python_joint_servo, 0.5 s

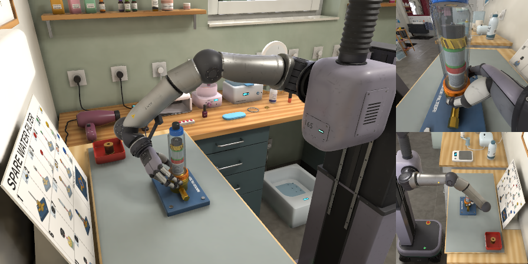R joints 106 4 -14 59 -128 96 92, 467 -126 68, -71 21 -67, 29 96 0, 52, tips 13 7 105, 20 72 105, 6 71 105, -8 34 54. Torso joints 790. Base. Camera 652 501 533, -33 -83 -45, -93 37 -1
arm.servo_j([1.843, 0.076, -0.251, 1.027, -2.231, 1.682, 1.608])
arm.gripper.move(0.052)
arm.move_thumb(0.013, 0.007, 0.105)
arm.move_index(0.020, 0.072, 0.105)
arm.move_middle(0.006, 0.071, 0.105)
arm.move_ring(-0.008, 0.034, 0.054)
torso.move(0.790)
base.move(0.000, 0.000, 0.000)

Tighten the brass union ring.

arm.servo_j([2.249, 0.258, -0.243, 1.935, -1.511, 0.992, 1.417])
arm.gripper.move(0.037)
arm.move_thumb(0.014, 0.029, 0.102)
arm.move_index(0.019, 0.059, 0.104)
arm.move_middle(0.005, 0.059, 0.103)
arm.move_ring(-0.008, 0.034, 0.050)
